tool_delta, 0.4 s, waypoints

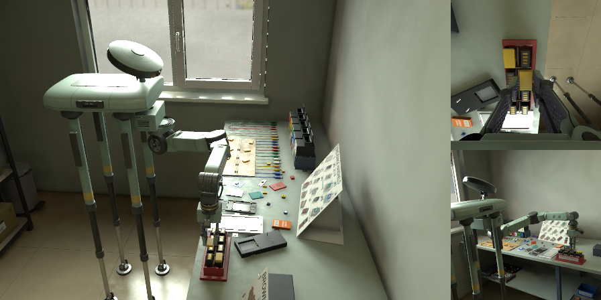R -55 907 1053, 0 100 1, -100 0 8, 24. Base. Camera 1809, 0 46 89, 100 0 0

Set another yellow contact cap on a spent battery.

R503498507500501500497 B500500500
